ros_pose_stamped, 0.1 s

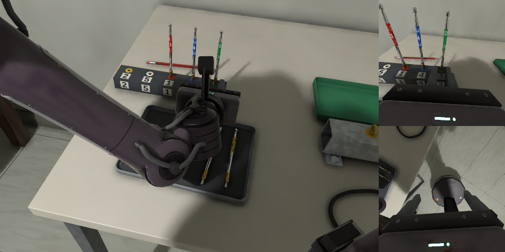R 369 71 185, 0 0 -100, 0 -100 0, 110. L 510 522 48, 58 76 -30, 80 -61 0, 19. Camera 248 114 441, 30 60 -74, 91 -42 3
right_pose: {position: {x: 0.3691, y: 0.0713, z: 0.1849}, orientation: {x: 1.000, y: 0.000, z: -0.001, w: 0.001}}
right_gripper: {position: 0.1100}
left_pose: {position: {x: 0.5098, y: 0.5224, z: 0.0483}, orientation: {x: -0.723, y: -0.358, z: -0.529, w: 0.263}}
left_gripper: {position: 0.0186}

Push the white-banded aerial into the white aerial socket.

right_pose: {position: {x: 0.3690, y: 0.0716, z: 0.1850}, orientation: {x: 1.000, y: 0.000, z: -0.001, w: 0.001}}
left_pose: {position: {x: 0.4995, y: 0.5095, z: 0.0565}, orientation: {x: -0.756, y: -0.370, z: -0.485, w: 0.238}}
